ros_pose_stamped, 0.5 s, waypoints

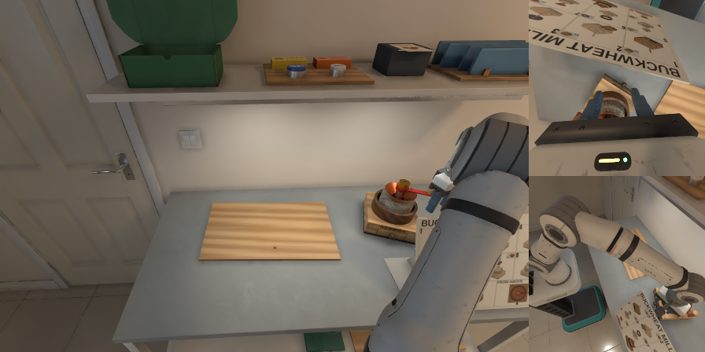R 528 -411 257, 0 0 -100, -34 94 0, 52. Base. Camera 10 147 784, 79 -3 -61, -3 -100 0
pose: {position: {x: 0.5281, y: -0.4106, z: 0.2572}, orientation: {x: -0.175, y: 0.985, z: -0.002, w: 0.002}}
gripper: {position: 0.0523}
base: {forward: 0.0000, left: 0.0000, turn_left: 0.000}

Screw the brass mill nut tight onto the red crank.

finished: true
